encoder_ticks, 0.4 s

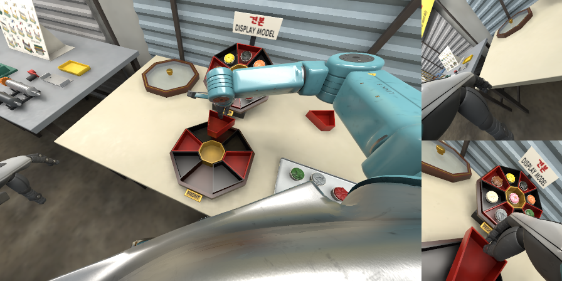R joints 83 38 -92 110 47 -99 115, 491 -195 90, -5 5 -100, 74 -67 -7, 0, tips 16 39 123, 21 53 124, 5 52 125. L joints 109 93 -121 127 52 -46 46, 407 390 102, 0 0 -100, -100 5 0, 96, tips 15 12 123, 21 -105 124, 4 -105 125. Torso joints 336. Base. Head -19 57. Camera 124 -23 528, 51 -17 -84, -32 -95 0
2988,2476,1005,3301,2579,925,3352,0,16,39,123,21,53,124,5,52,125,3286,3110,667,3490,2637,1523,2568,96,15,12,123,21,-105,124,4,-105,125,336,0,0,2048,1836,2700

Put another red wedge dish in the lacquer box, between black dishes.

2984,2518,1006,3326,2572,939,3335,0,16,49,120,20,47,122,4,49,123,3286,3109,667,3490,2637,1522,2568,96,15,12,123,21,-105,124,4,-106,125,336,0,0,2048,1837,2700
